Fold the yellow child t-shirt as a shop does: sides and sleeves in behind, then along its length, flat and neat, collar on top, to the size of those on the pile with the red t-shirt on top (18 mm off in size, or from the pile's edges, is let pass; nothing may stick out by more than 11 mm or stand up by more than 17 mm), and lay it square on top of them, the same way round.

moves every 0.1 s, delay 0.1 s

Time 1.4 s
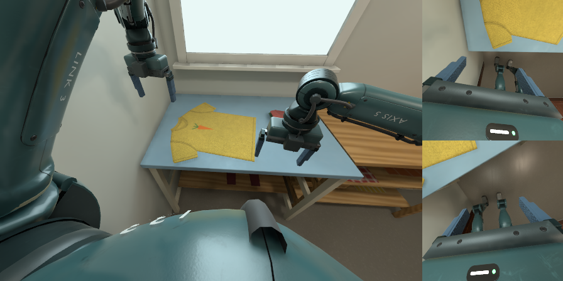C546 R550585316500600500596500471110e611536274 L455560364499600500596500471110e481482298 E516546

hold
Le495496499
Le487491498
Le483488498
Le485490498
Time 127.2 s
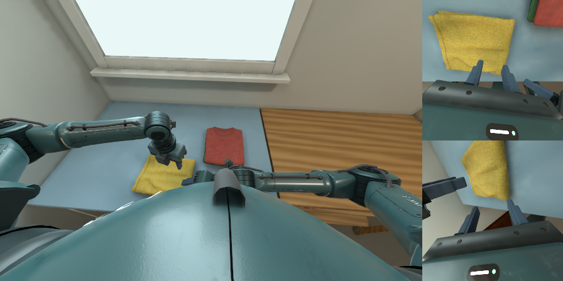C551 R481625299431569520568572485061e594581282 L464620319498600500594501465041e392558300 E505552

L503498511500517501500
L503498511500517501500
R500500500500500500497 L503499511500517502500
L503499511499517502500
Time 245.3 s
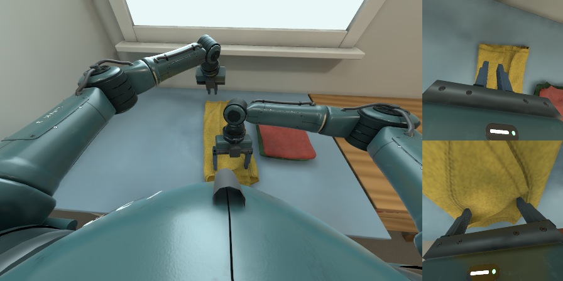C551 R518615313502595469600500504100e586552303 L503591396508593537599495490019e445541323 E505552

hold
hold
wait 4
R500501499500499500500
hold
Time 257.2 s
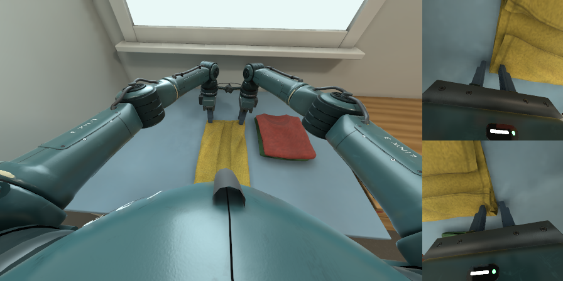C551 R536615372493599487509514599030e563549310 L501615375503599486490486401028e460549320 E505552

R500503500 L500504499
R500502500 L500504500
R500503500 L501504500
R500503500 L501504500500500500503
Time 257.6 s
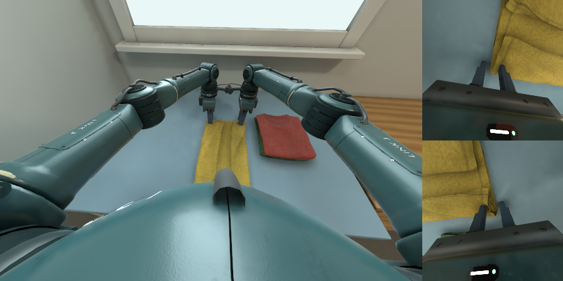C551 R536616372493599487509514599030e563550310 L501616375503599486490486401028e460550320 E505552

R499504500 L501504499500500500503
R499504500
L501504500499500499500
hold
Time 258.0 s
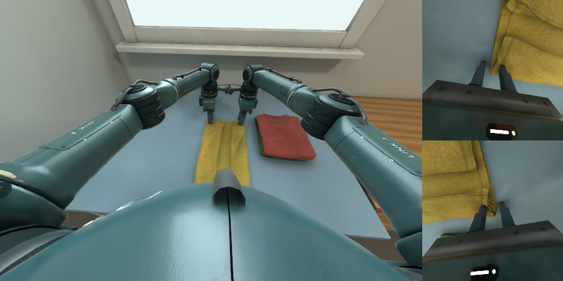C551 R536616373494599487509514599030e563550310 L501616375503599486490487401030e459550320 E505552

hold
R499504499499500500496 L501504500500500500496
R499504498 L500504499
R499504496499500500496 L500503497499501499496
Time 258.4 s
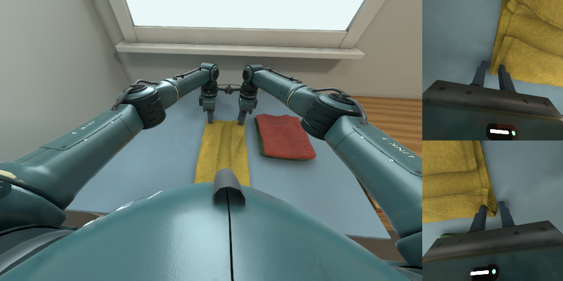C551 R536616373494599487509513599026e563550310 L501616375503599486490487401026e460550320 E505552

R499503496499500501493 L500503496
R499503495499500501492 L500503495499500500495
L500503495
R500503496499500500496 L500503496499500500493
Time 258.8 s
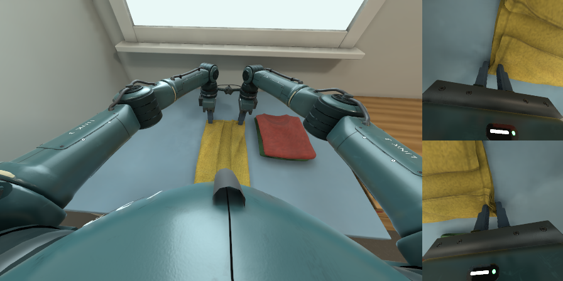C551 R536616372494599487509513599017e565550309 L501616374504599486490487401019e457551320 E505552

R500503496 L500503496
R500504497500500500493 L500504497500500500494
R500503497500500500493 L500504497500500500494
R501504497 L499504498
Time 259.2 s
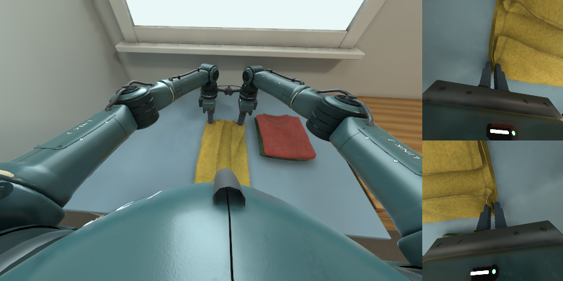C551 R536616371494599487509514599010e567551309 L501616373504599486490486401008e455551320 E505552

R501504497 L499504497
hold
R500504499499500500490 L500503498499500500490
L500504499
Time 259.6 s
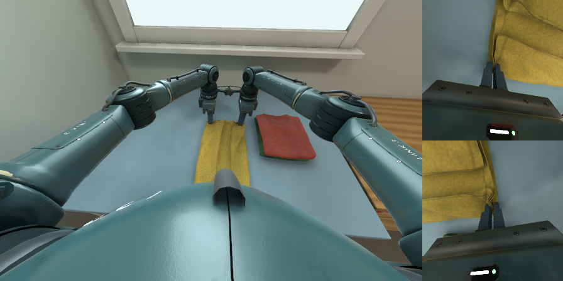C551 R536616370494599487509513599006e568551309 L500616372504599486490487401005e453551321 E505552

R500503499
hold
hold
hold
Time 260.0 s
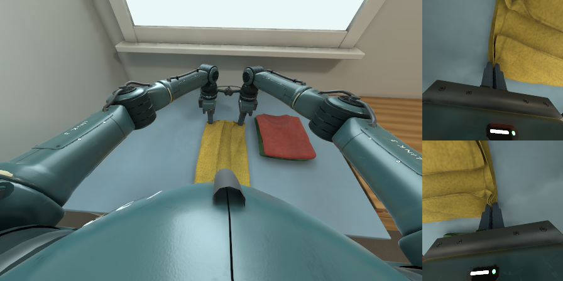C551 R536616369494599487509514599004e568551309 L500616372504599486490486401004e453551321 E505552

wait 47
R501499499501500500500 L499499499501500500500
R501494498 L499494499
R501487498502500500500 L498488498502500500500
R500481497503501500500 L499482496503500500500
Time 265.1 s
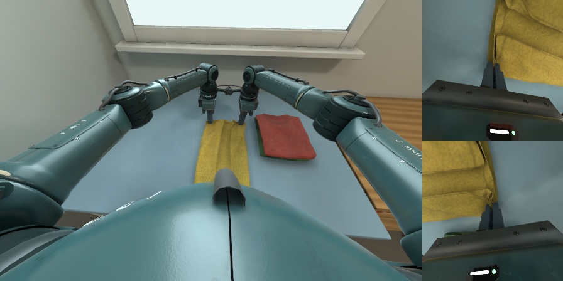C551 R536615369494599488509513599004e570550308 L500614372504599487490487401004e451551321 E505552

R500478495504501499500 L498479495504500500500
R501478494504500499500 L498478495504500500500
R501479494504500500500 L499479494504500500500
R500481494503500500500 L499481493503500500500
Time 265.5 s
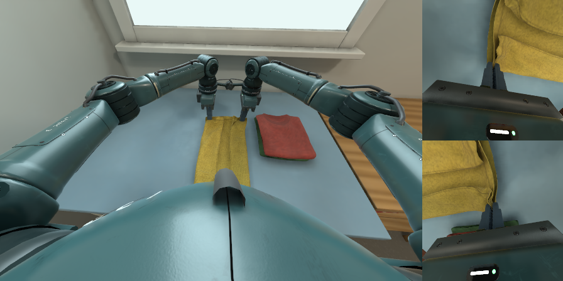C551 R536607367495600493509508599004e577547307 L499607370504600492490492401004e443549322 E505552

R500484494502500500500 L500485494502500499500
R500488495502500500500 L499489495502500499500
R500494497 L500494497501500500500
hold
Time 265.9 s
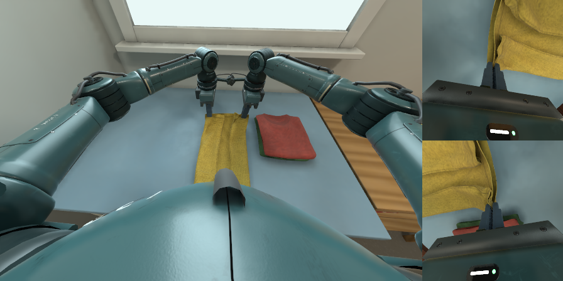C551 R536600365495600497510504599004e582545306 L499600368505600496490496401004e438547322 E505552

hold
hold
hold
R499495496502500500500 L499495496502500500500
R499489491504500500500 L499489491504499499500
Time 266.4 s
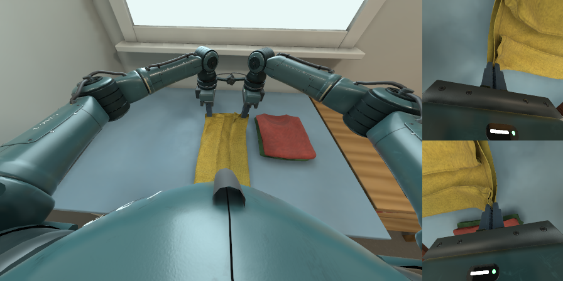C551 R536600364495600497510504599004e583545306 L499600367504600496490496401004e438547322 E505552

R499482486507500499500e520490493 L498483486507499499500
R498479482508501499500 L497480482508500499500e476492498
R497477478509501499500 L496478479510500499500e474489497
R496477476510501500500 L496477477511499499500
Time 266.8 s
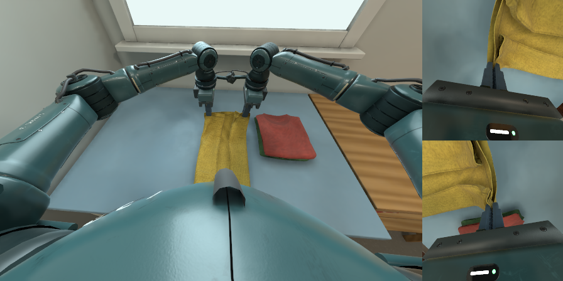C551 R535593359496600506510495599004e590541303 L498593362506600505491505401004e430545322 E505552

R496479477511500499500 L496479477511499499500
R497481478511500499500 L497481478510499499500
R498484481510500499500 L497485481509500500500
R498489486507501500500 L498489486507500500500
